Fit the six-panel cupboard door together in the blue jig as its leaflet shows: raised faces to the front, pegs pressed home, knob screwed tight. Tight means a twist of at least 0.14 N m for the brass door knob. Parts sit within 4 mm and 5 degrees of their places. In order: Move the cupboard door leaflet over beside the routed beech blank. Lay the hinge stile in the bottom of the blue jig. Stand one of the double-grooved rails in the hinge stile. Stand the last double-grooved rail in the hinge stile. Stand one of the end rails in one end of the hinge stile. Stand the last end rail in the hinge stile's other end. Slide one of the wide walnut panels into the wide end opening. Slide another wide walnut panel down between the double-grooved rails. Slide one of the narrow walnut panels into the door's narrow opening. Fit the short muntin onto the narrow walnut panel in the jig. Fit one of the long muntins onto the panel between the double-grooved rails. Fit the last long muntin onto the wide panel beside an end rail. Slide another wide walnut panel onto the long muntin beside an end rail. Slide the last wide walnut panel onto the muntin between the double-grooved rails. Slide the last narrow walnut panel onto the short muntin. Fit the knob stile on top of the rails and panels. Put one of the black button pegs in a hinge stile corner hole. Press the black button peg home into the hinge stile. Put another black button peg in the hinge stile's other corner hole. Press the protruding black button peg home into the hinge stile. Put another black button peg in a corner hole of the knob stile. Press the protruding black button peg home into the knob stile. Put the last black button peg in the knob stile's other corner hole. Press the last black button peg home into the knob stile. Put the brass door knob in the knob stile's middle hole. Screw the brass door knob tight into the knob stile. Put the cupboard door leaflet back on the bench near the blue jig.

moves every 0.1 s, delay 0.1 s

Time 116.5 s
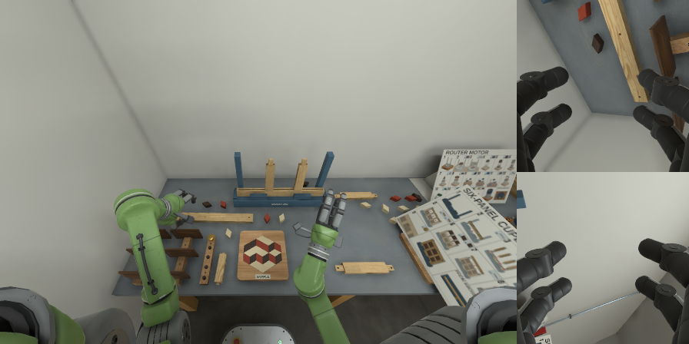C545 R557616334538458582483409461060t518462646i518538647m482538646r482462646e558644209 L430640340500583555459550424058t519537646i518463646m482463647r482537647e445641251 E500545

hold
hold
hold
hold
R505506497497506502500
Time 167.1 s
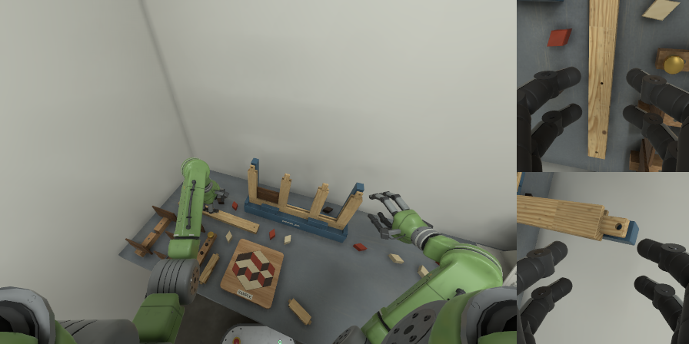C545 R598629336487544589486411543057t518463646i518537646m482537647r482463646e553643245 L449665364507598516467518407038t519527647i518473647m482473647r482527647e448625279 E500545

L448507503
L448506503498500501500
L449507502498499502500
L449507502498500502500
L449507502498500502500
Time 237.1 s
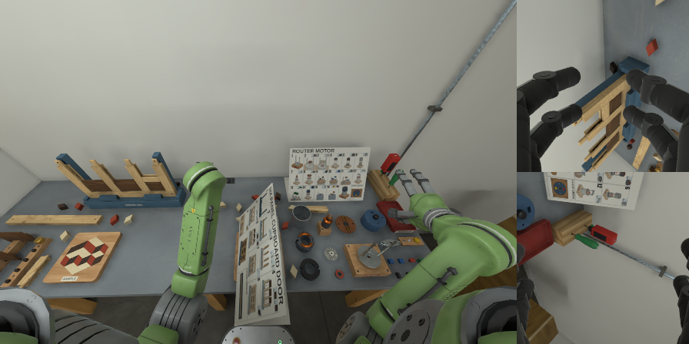C545 R611612334528550582486418555126t518426647i518574647m482574647r482426647e555640250 L448621359469568566496568427038t518527647i518473646m482473646r482527647e452630262 E500545

B504485506
B502492503
hold
hold
hold
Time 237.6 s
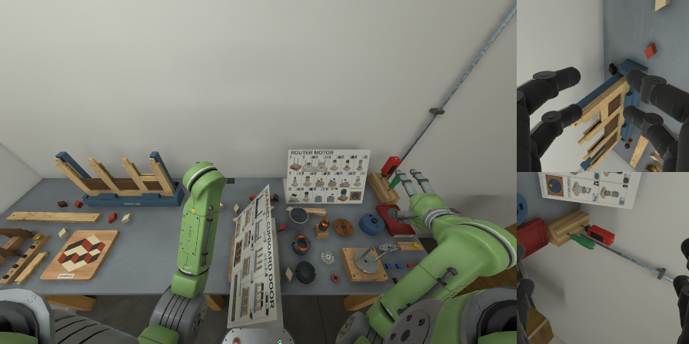C545 R611612333528550582486418555126t518426647i518574647m482574647r482426647e557640250 L448621359469568566496568427038t518527647i518473646m482473646r482527647e453630263 E500545

hold
hold
R501501501500500501500
R499502507497503507500
R497503514494506513500
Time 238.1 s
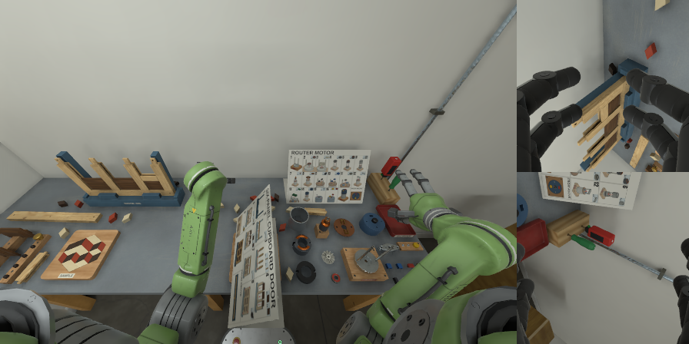C545 R612612334528551581488418556126t518426647i518574647m482574647r482426647e558640251 L449621359469568566496568427038t518527647i518473646m482473646r482527647e454630263 E500545

R495504520492509519500
R494506525490511523500
R492507527489513524500
R491509527490514525500
R488511527490516525500
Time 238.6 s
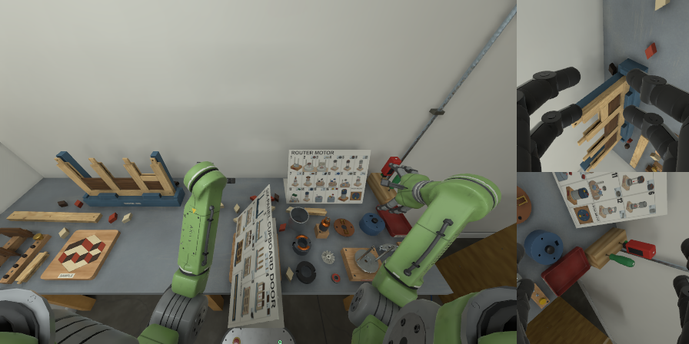C545 R609616347518573566529432567126t518426647i518574647m482574647r482426647e565629263 L449621359469568566496568427038t518527647i518473646m482473646r482527647e454630263 E500545

R486514527490517524500
R482519528491518522500
R479525528491520521500
R476532527491520519500
R475536525492520516500e495501516
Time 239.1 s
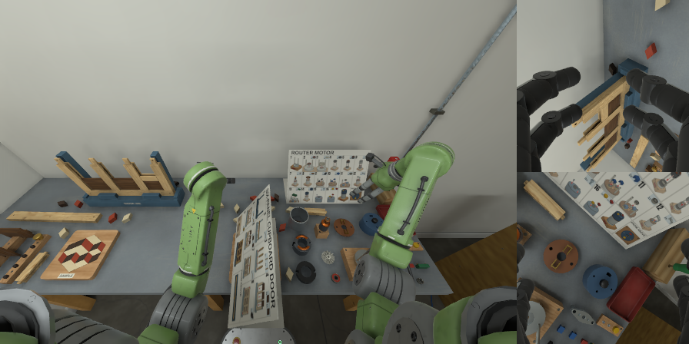C545 R599627362502588547573466559126t518426647i518574647m482574647r482426647e568618276 L449621359469568566496568427038t518527647i518473646m482473646r482527647e454630263 E500545

R475539523494518512500e493508514 Le500500502
R476541521494517510500
R478543518495516508500
R479544516495515507500
R480545515496514505500
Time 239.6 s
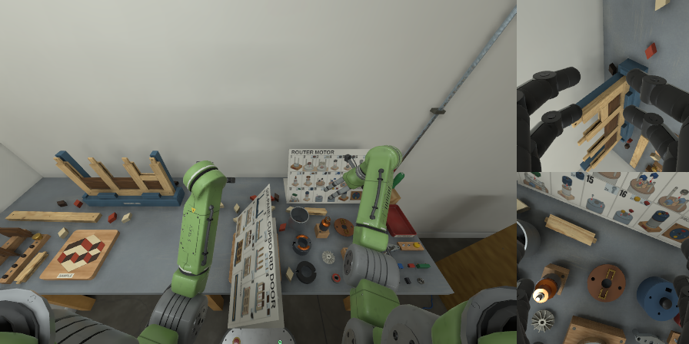C545 R587649373497594535593490535126t518426647i518574647m482574647r482426647e564618283 L449620359469568566496568427038t518527647i518473646m482473646r482527647e454629263 E500545

R481546515496514504500
R482547514496513503500
R483548513497513503500
R484549512497513502500
R486547511496513501500
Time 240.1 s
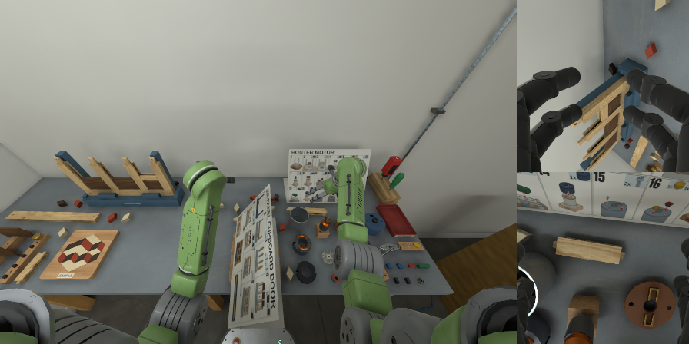C545 R578674381498596526599499511126t518426647i518574647m482574647r482426647e560622289 L449620359469568566496568427038t518527647i518473646m482473646r482527647e454629263 E500545

R489541509496512500500
R492533506498510500500
R496519502499506500500
hold
R500500499
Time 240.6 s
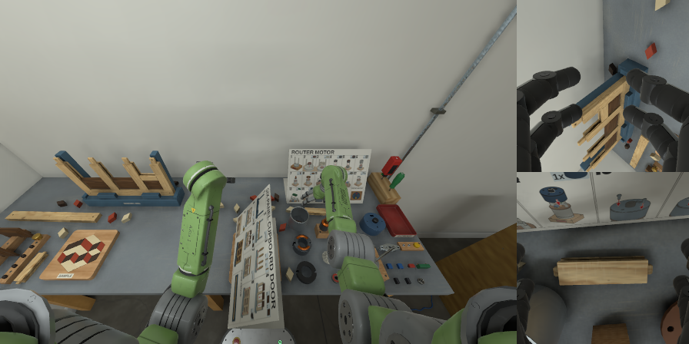C545 R573690384501598520600500494126t518426647i518574647m482574647r482426647e558622295 L449620359469569566496568427038t518527647i518473646m482473646r482527647e454629262 E500545

hold
R500501498e500496501 Le499495497
R499510496501500500500
R499519495
R499525495
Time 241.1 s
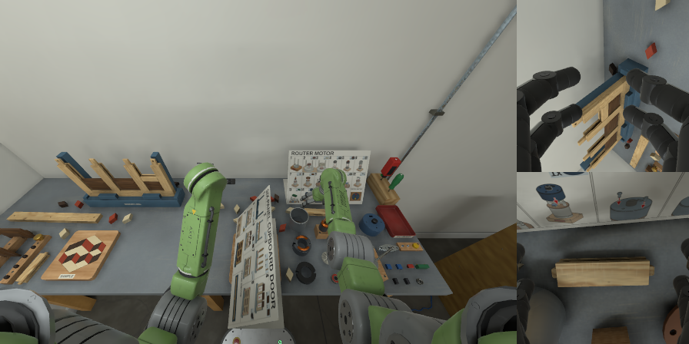C545 R573695384501598521600500494126t518426647i518574647m482574647r482426647e558623295 L449622359469569566496568427038t518527647i518473646m482473646r482527647e454630262 E500545

R499521499
R500518499
R500513499
hold
R499500499
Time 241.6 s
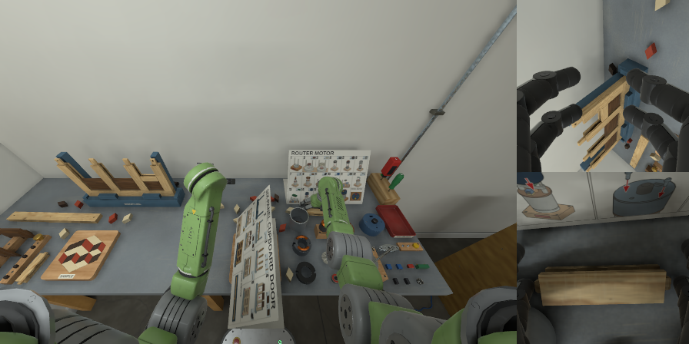C545 R573705383501598521600500494126t518426647i518574647m482574647r482426647e558625296 L449621359469569566496568427038t518527647i518473646m482473646r482527647e454630261 E500545

R499499498
hold
hold
hold
R500499500
R500499501
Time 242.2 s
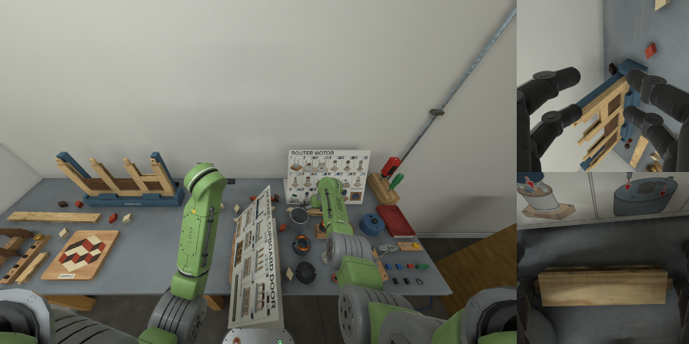C545 R573705383501598521600500495126t518426647i518574647m482574647r482426647e558625296 L449621359469568566496568427038t518527647i518473646m482473646r482527647e454630261 E500545

hold
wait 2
Rt500505500i500494500m500494500r500505500
Rt500510500i500490500m500490500
Rt500505500m500496500r500505500
Rt500502499i500497499m500502500r500499500
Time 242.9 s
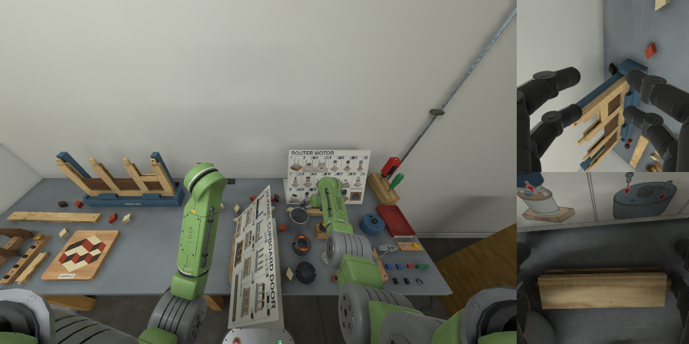C545 R573705384501598521600500495116t518433647i518566647m482568646r482429646e558625296 L449621359469568566496568427038t518527647i518473646m482473646r482527647e454630261 E500545

Rt500501499i500499499
hold
Rt500501501i500496501m500494502r500506502
Rt500509503i500482503m500480504r500521504
Rt500501500i500501500m500496500r500505500
Rt500506501i500491501m500489503r500512503
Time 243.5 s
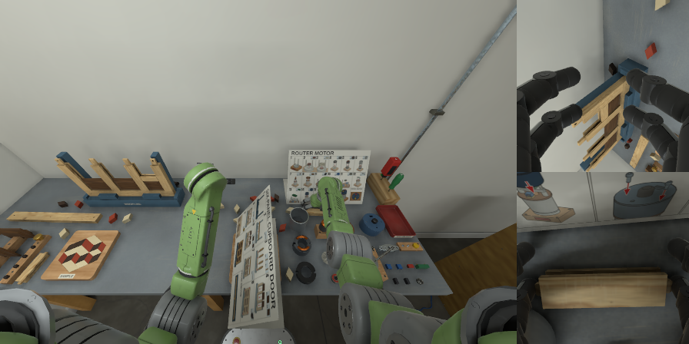C545 R573705384501598521600500495107t518437648i518559648m482569647r482431647e558625296 L449621359469568566496568427038t518527647i518473646m482473646r482527647e454630261 E500545

Rt500512501i500481500m500474505r500526505
Rt500520502i500469499m500464505r500536505
Rt500513501i500479500m500469505r500531505
Rt500486497i500524498m500495499r500505499
Rm500494499
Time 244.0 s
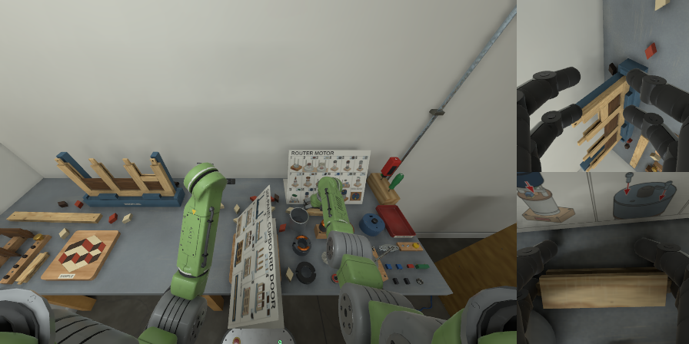C545 R573705384501598521600500495060t518456650i518532648m482568647r482432647e558625296 L449621359469568566496568427038t518527647i518473646m482473646r482527647e454630261 E500545

Rm500493499r500506499
Rm500491500r500508500
Rm500491501r500509501
Rt500499500m500490501r500510501
Rm500489502r500512502
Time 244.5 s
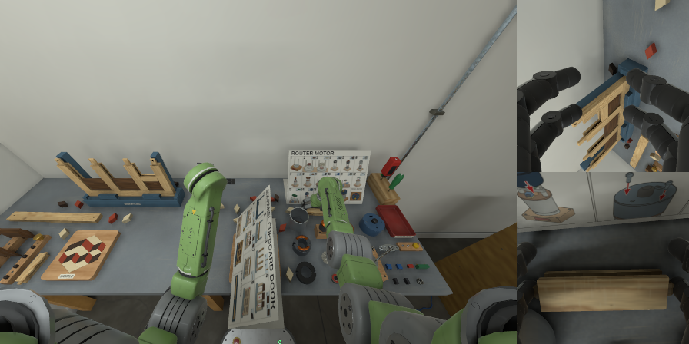C545 R573705384501598521600500495110t518437646i518563647m482568644r482431644e558625296 L449621359469568566496568427038t518527647i518473646m482473646r482527647e454630261 E500545

Rm500488503r500512503
Rr500513504
Rm500486504r500514504
Rr500515504
Rm500484504r500516504
R500494499r500517504 L500499498t500503500i500497500m500497500r500503500
R500485498m500482504r500518504 L502499497
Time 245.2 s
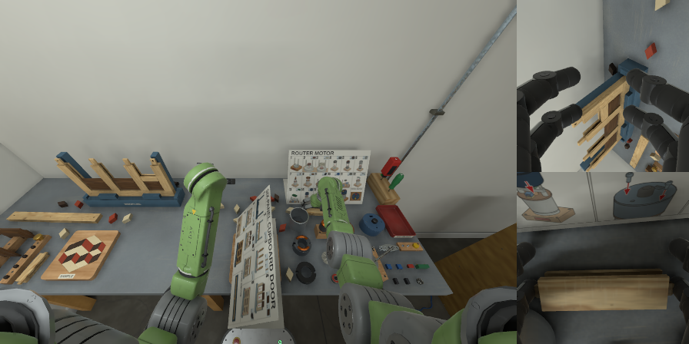C545 R573705384501598521600500495111t518436646i518563647m482568645r482432645e558625296 L449621359469568566496568427038t518527647i518473646m482473646r482527647e454630261 E500545

R502474499499499497500r500519504 L504498496
R507465500498497492500m500480504r500519504 L504498495
R513459501495495485500r500520504 L505498495500499499500
R520455502492493479500m500479505r500521504 L505498496
R524452503490492476500m500478504r500522504 L506498496
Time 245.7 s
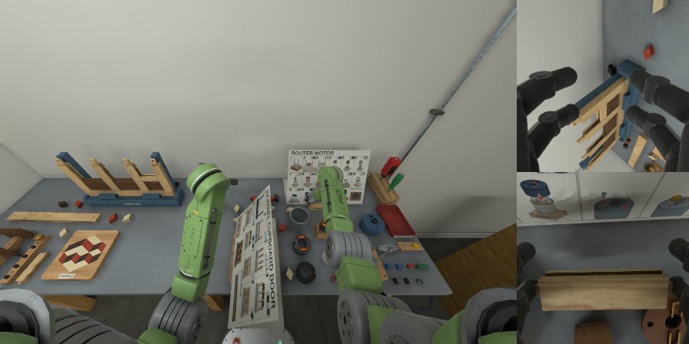C545 R578689384515597517599485500112t518436646i518563647m482568645r482432646e557622296 L451621357469569566497568427043t518530647i518470646m482471646r482530647e455629261 E500545

R524451502489491475500m500477504r500522504 L506498495
R522450501488490475500m500476504r500523504 L507498494501499499500
R518448499486490475500m500475504r500524504 L508497493
R514446497484489475500m500474504r500525504 L509497493500499499500
R509446495482488475500m500474504 L509497493500499499500
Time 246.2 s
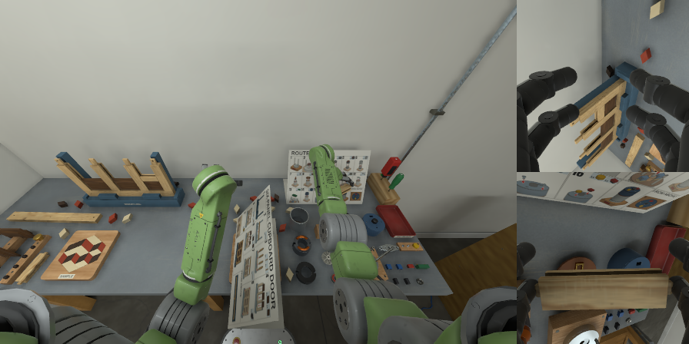C545 R590663384554584504581447525112t518436646i518563647m482568646r482432646e552612304 L455620355469568566498569428043t518530647i518470646m482471646r482530647e456629260 E500545

R504447494481487476500m500473504r500526504 L509497493
R499448493479487477500m500472504r500527504 L509497493500499499500
R495450491477487478500r500528504 L509497493
R491452489476488480500m500471503r500529503 L509497493500499499500
R487455487475489482500m500470503r500530503 L509497493
